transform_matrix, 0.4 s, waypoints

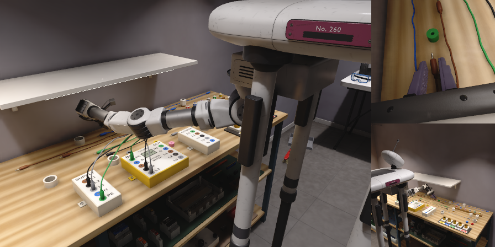R 892 62 31, -1 -76 -65, -100 1 0, 20. Base. Camera -164 662 611, 64 -63 -43, -70 -71 0
matrix: 0.000 -1.000 -0.007 0.892 -0.654 0.006 -0.757 0.062 0.757 0.005 -0.654 0.031; gripper: 0.020
base: 0.000 0.000 0.000

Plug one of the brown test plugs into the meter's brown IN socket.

matrix: 0.001 -1.000 0.003 0.892 -0.658 -0.003 -0.753 0.058 0.753 -0.001 -0.658 0.016
